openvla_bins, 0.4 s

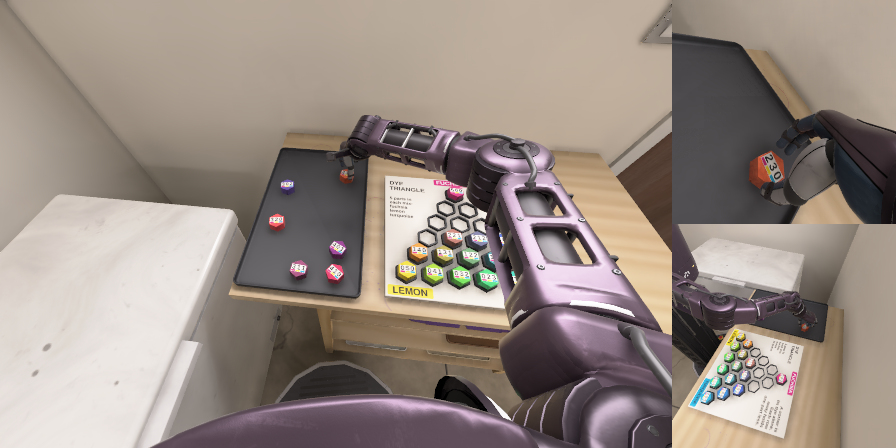R 32 -154 713, 0 57 82, -22 -80 56, 41, tips 13 13 105, 20 66 105, 5 66 106, -8 34 56, -18 32 50. Base. Camera 1386, 0 -57 -82

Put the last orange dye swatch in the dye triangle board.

128 134 136 128 128 128 128 128 128 128 128 128 128 128 128 128 128 128 128 128 128 128 128 128 128
